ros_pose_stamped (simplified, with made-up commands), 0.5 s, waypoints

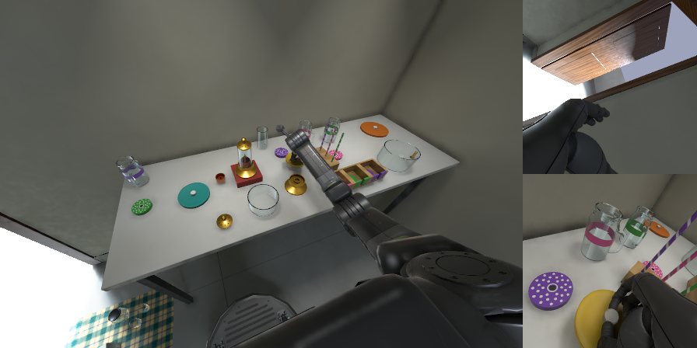R 609 -403 46, 21 9 -97, 38 -92 0, 8, tips 17 30 107, 18 62 109, 6 45 62, -10 43 56, -22 42 51. L 222 541 446, 96 -24 18, -27 -93 24, 96, tips 15 12 123, 21 -106 124, 4 -106 125, -13 -107 122, -28 -104 102. Base. Head -20 46. Camera 76 -27 613, 64 -24 -73, -34 -94 1
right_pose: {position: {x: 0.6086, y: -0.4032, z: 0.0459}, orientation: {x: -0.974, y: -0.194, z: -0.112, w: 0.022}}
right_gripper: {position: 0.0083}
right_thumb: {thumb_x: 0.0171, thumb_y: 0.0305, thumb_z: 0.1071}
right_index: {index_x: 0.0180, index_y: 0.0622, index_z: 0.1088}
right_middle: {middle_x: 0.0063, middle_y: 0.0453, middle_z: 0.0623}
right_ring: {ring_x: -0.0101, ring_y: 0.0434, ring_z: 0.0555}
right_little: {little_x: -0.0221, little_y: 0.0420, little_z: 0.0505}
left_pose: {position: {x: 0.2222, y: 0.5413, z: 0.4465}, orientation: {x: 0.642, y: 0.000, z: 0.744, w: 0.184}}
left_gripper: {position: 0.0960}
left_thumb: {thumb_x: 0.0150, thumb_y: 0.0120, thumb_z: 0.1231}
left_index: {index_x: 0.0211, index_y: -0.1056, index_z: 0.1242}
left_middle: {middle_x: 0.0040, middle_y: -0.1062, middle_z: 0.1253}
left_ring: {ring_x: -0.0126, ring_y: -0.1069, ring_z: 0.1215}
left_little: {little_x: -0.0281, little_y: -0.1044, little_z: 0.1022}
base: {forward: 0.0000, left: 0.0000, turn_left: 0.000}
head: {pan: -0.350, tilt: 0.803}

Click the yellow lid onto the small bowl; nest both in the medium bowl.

right_pose: {position: {x: 0.6085, y: -0.4035, z: 0.0351}, orientation: {x: -0.974, y: -0.193, z: -0.112, w: 0.022}}
right_gripper: {position: 0.0000}
right_thumb: {thumb_x: 0.0186, thumb_y: 0.0524, thumb_z: 0.0941}
right_index: {index_x: 0.0228, index_y: 0.0399, index_z: 0.0937}
right_middle: {middle_x: 0.0064, middle_y: 0.0446, middle_z: 0.0631}
right_ring: {ring_x: -0.0103, ring_y: 0.0436, ring_z: 0.0553}
right_little: {little_x: -0.0217, little_y: 0.0420, little_z: 0.0505}
left_pose: {position: {x: 0.2224, y: 0.5414, z: 0.4463}, orientation: {x: 0.642, y: 0.001, z: 0.745, w: 0.184}}
base: {forward: 0.0001, left: 0.0002, turn_left: 0.000}
